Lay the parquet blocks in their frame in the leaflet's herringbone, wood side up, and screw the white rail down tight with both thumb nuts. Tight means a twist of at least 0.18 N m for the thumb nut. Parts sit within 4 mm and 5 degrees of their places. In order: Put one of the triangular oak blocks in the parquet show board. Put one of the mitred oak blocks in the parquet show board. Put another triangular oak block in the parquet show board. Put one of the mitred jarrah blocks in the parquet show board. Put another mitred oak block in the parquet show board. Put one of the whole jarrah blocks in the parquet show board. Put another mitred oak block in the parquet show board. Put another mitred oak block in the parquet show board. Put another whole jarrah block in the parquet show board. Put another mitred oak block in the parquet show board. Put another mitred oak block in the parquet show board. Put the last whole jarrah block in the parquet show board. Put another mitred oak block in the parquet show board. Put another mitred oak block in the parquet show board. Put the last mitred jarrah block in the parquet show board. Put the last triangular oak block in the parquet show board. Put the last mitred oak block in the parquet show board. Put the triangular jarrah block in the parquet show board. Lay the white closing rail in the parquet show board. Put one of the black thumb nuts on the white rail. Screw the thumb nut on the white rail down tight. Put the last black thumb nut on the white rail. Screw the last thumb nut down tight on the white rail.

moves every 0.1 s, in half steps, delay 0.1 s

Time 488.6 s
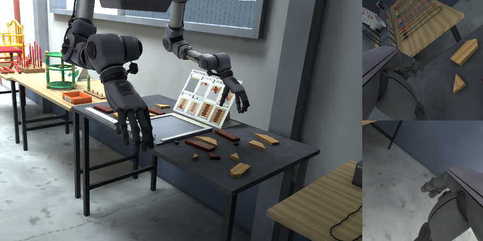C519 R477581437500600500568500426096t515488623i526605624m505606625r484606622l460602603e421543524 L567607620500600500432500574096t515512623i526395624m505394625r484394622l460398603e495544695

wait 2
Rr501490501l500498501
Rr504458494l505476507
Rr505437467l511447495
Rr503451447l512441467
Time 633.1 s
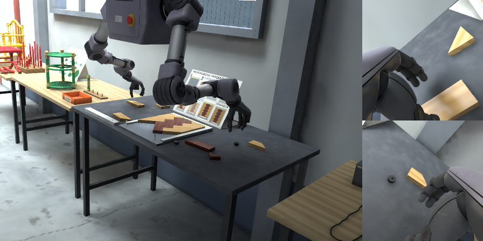C519 R571625600500600500574500567056t515511624i524582625m505582625r489540566l473538559e496571526 L439645792505600504423507437057t515489624i524417626m505418625r489460566l473462559e394565706

L500542502
L500538500
L500530500t500498500i500501500m500502500
L498522500t500497500
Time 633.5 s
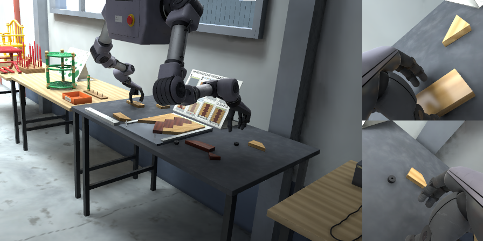C519 R571624600500600500574500567056t515511624i524582625m505582625r489540566l473538559e496571526 L439653792505600504422507437057t515489624i524417626m505418625r489460566l473462559e401568707

L500514500t500492499i500504499m500504499r500499499l500500499
L500506500t500498500i500502500m500503500r500500501l500500501
L500502500t500496500i500505500m500505500r500500501l500500501
Lt500502500i500505500m500505500
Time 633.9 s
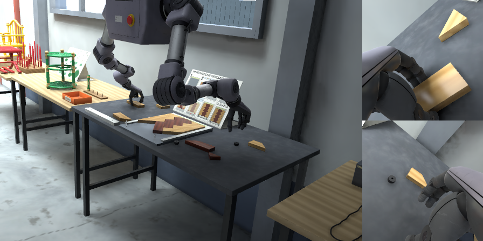C519 R571624600500600500574500567056t515511624i524582625m505582625r489540566l473538559e496571526 L439656792505600504423507437049t515485624i523420625m505421625r489460566l473462559e402568708

Li500505500m500499500
Lt500494500i500501500m500501500r500500499l500500499
Lt501485499i500502500m500505499r500500497l500500498
Lt501479497i500506499m500509498l500500497
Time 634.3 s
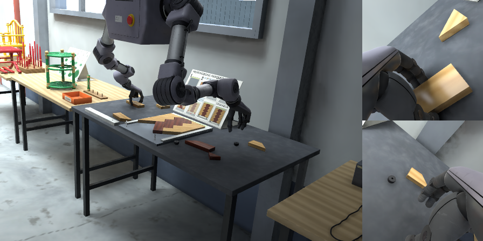C519 R571624600500600500574500567056t515511624i524582625m505582625r489540566l473538559e496571526 L439656792505600504423507437047t515485624i523423625m505423625r489460566l473462559e402568708

Li499508499r500500497
L500490500t501481496i499511498m500511497r500500497l500500498
L500478500r500500497l500500498
L498460502t502481496r500500497l500500498
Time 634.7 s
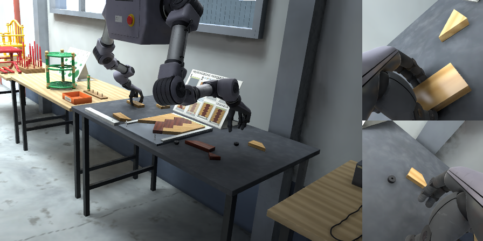C519 R571624600500600500574500567056t515511624i524582625m505582625r489540566l473538559e496571526 L439655792505600504423507437044t514482624i523423625m505423625r489460561l473462556e400568707

L501450496500496500500
L515456476500484500500i499509499r500499497l500499498
L530472450500472500500
L543482428500462498500
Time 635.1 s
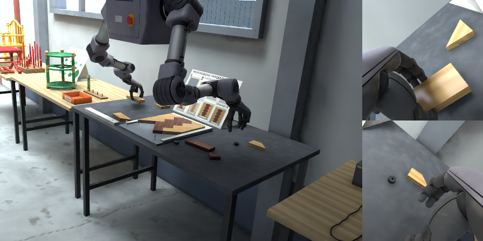C519 R571625600500600500574500568056t515511624i524582625m505582625r489540566l473538559e496571526 L441645789504600505428506431044t515483624i523423625m505423625r488459558l473462554e391567700

L548482421500456498500r500499499l500499498
L554484416500452498500
L560488407502444500500
L562492401502440500500r500499499l500499499
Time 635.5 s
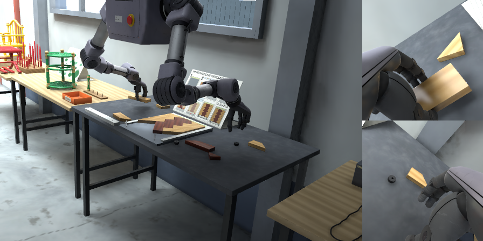C519 R571625600500600500574500567056t515511624i524582625m505582625r489540566l473538559e496572526 L451642771503600506454507411044t515482624i523423625m505423625r488458557l472461552e392577681

L556498408500446500500
L548502423500454500500
L537504445500468500500
L522504465498480500500
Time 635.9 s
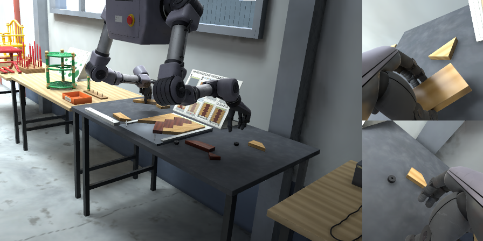C519 R571624600500600500574500567056t515511624i524582625m505582625r489540566l473538559e496572526 L462641753501600508490508401044t515482624i523423625m505423625r488457556l472460551e408586662

hold
L502502498
hold
hold
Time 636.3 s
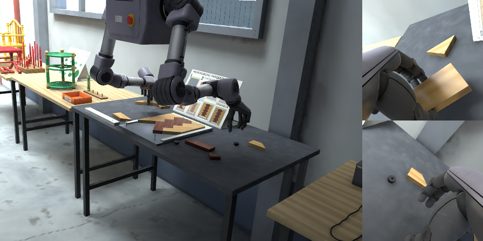C519 R571624600500600500574500567056t515511624i524582625m505582625r489540566l473538559e496571526 L464642750501600507496507400044t515482624i523423625m505423625r488457556l472460551e410586660

hold
hold
L502500500
L502500498
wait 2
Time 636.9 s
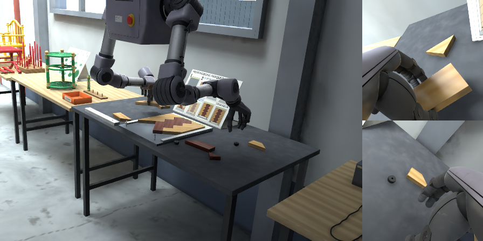C519 R571624600500600500574500567056t515511624i524582625m505582625r489540566l473538559e496571526 L464642750501600507495507400044t515482624i523423625m505423625r488457556l472460551e410587660

hold
B499498500
B493493500
B485485500
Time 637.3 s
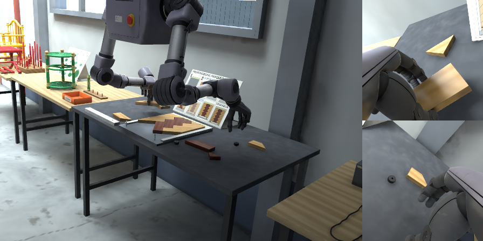C519 R571624599500600500574500567056t515511624i524582625m505582625r489540566l473538559e496572524 L464641749501600507495507400044t515482624i523423625m505423625r488457556l472460551e410587658

B476476500
B469468500
B463463500
B458458501
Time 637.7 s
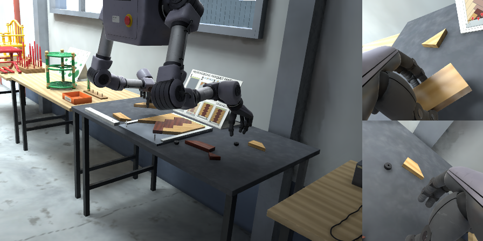C519 R571624581500600500574500567056t515511624i524582625m505582625r489540566l473538559e495572507 L464642731501600507495507400044t515482624i523423625m505423625r488457556l472460551e410587641

B455455501
B454453500
B454454500
B457457500
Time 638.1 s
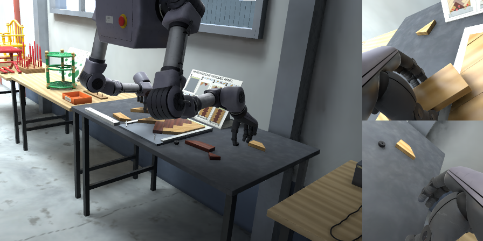C519 R570624553500600500574500568056t515511624i524582625m505582625r489540566l473538559e495571479 L462642703501600507496507400044t515482624i523423625m505423625r488457556l472460551e409587613

B461461500
B468468500
B475475500
B484483500
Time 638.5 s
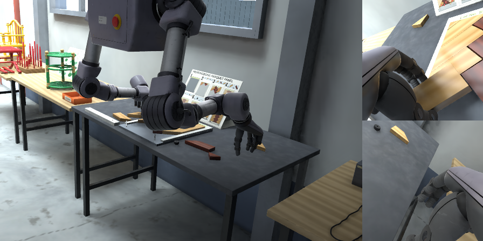C519 R569624532500600500574500568056t515511624i524582625m505582625r489540566l473538559e494571458 L461642682501600507496507400044t515482624i523423625m505423625r488457556l472460551e408587592

B492492500
hold
hold
hold
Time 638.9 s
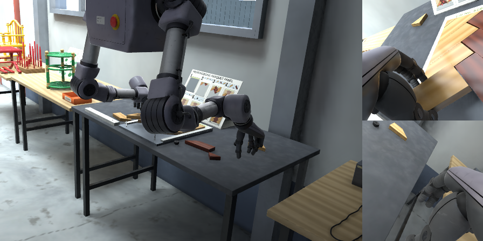C519 R568625530500600500574500568056t515511624i524582625m505582625r489540566l473538559e494571456 L461642680501600507496507400044t515482624i523423625m505423625r488457556l472460551e408587589

hold
hold
hold
L500522502
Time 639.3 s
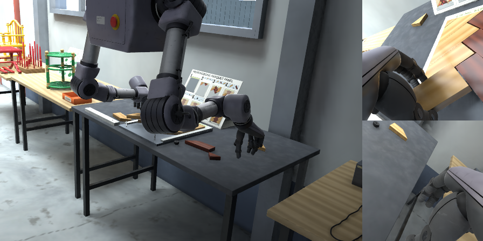C519 R568624530500600500574500568056t515511624i524582625m505582625r489540566l473538559e494571456 L461642680501600507496507400044t515482624i523423625m505423625r488457556l472460551e408587589

L500544502500502500500
L500546502
L502538500t502485498i499507499m500508499
L502526500t501495500i500503500m500503500
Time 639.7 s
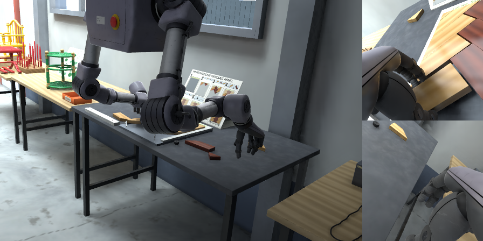C519 R568624530500600500574500568056t515511624i524582625m505582625r489540566l473538559e494571456 L461651680501600507495507400044t515483624i523423625m505423625r488457556l472460551e410587590

L502516498t500501500i500499500m500499500
L500508500
L500502500504500499500i500499500
L500496498516498500500t500500499i500499500m500499500
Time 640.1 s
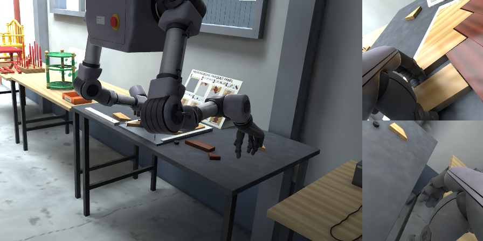C519 R568624530500600500574500568056t515511624i524582625m505582625r489540566l473538559e494571456 L462653680501600508495508400048t515485624i523422626m505422625r488457556l472460551e411587590

L499492494528498500500t500502500i500497500m500497500
L501492492532500498500t500504500i500496500m500495500
L502494498528502498500i500497500m500497500r500500501l500500501
L501496510516502498500t500502500i500499500r500501505l500501504
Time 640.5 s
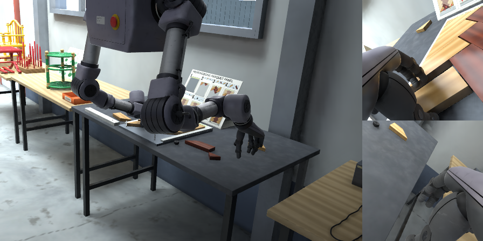C519 R568624530500600500574500568056t515511624i524582625m505582625r489540566l473538559e494571456 L462651680501596528495528404055t515488624i524418626m505418625r488457556l472460551e409587585

L503498522r500503506l500501504
L502498528502500500500r500502507l500501505
L501500524l500501504
L500500516
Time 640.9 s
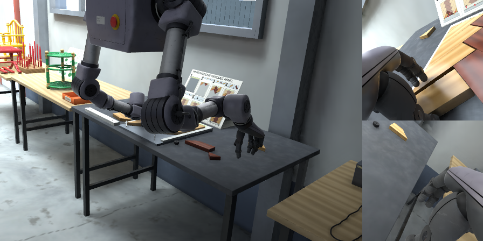C519 R568624530500600500574500568056t515511624i524582625m505582625r489540566l473538559e494571456 L462651685502595531495531405056t515489624i524418626m505418625r489460564l473461557e409587588

L502500512l500501501
L501500506
hold
hold
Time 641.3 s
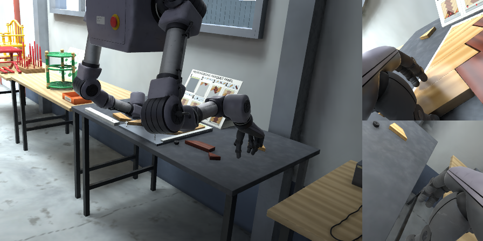C519 R568624530500600500574500568056t515511624i524582625m505582625r489540566l473538559e494571456 L462651686502595531495531405057t515489624i524418626m505418625r489460564l473462558e410587590

Lt500499500
L500498500
L500492498t500498500
L499480496498500500500
L497460496488500500500t500499500
L496448501480502501500t500501500i500499500m500499500
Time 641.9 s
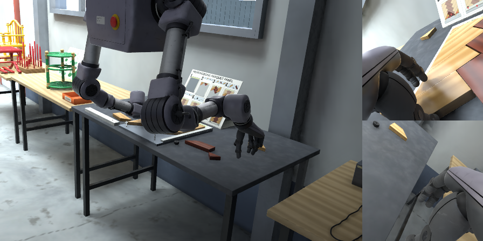C519 R568624530500600500574500568056t515511624i524582625m505582625r489540566l473538559e494571456 L462648686501596529495529405055t515488624i524418626m505418625r489460564l473462558e409587589

L478456517482516502500r500500501l500500501
L454476536488534504500
L427486556490550503500r500500501
L416490569490560501500
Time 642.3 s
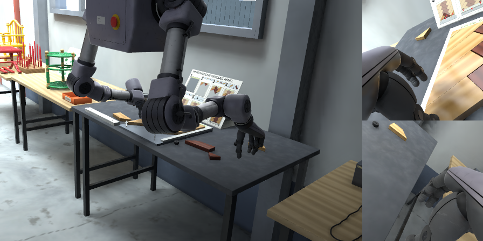C519 R569624530500600500574500568056t515511624i524582625m505582625r489540566l473538559e494571455 L456640690504598518478518404057t515489624i524417626m505417625r489460565l473462559e393581600

L424494566492556501500
L433498557492550503500
L440504548492546503500
L443506546494540503500
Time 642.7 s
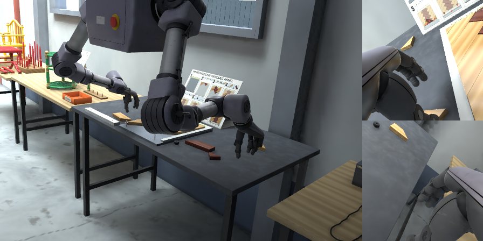C519 R568624530500600500574500568056t515511624i524582625m505582625r489540566l473538559e494571455 L440640703507599509441511420057t515489624i524417626m505417625r489460566l473462559e376564620

L447508543496536503500
L455508538497534504500
L464508531497528504500
L479504521496520501500
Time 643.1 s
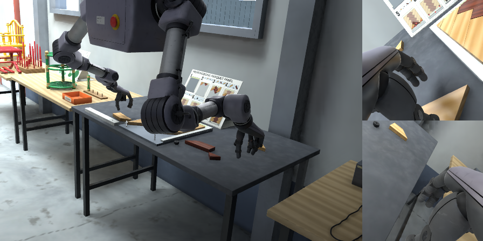C519 R568624530500600500574500568056t515511624i524582625m505582625r489540566l473538559e494571456 L429641712506600505422508438057t515489624i524417626m505417625r489460566l473462559e376556633

L491504507498510500500
hold
hold
L500500498
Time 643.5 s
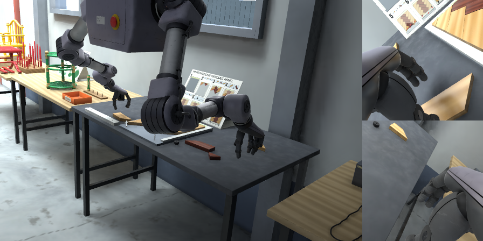C519 R568624530500600500574500568056t515511624i524582625m505582625r489540566l473538559e494571456 L427642714506600504418507443057t515489624i524417626m505417625r489460566l473462559e377555634

L500508500
L498530500
L500546498500498500500
L502546498
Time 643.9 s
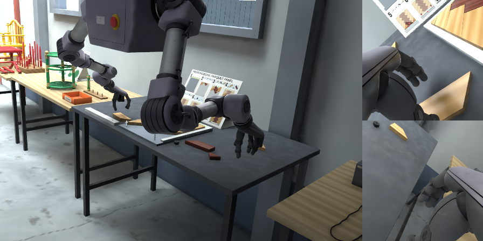C519 R568625530500600500574500568056t515511624i524582625m505582625r489540566l473538559e493572456 L426646714506600504418507443057t515489624i524417626m505417625r489460566l473462559e381559634

L500538500
L498530500
L500524500t500498500i500503500m500503500
L500518500t500496500i500502500m500502500
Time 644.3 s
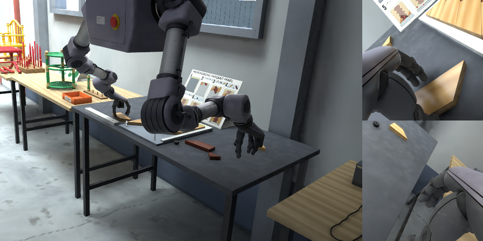C519 R568624530500600500574500568056t515511624i524582625m505582625r489540566l473538559e493572456 L427654714506600504419507442057t515489624i524417626m505417625r489460566l473462559e387564634

L502510500t500499500i500501500m500501500
Lt500497500i500502500m500503500
Lt500496500i500505500m500505500
L498500500m500505500
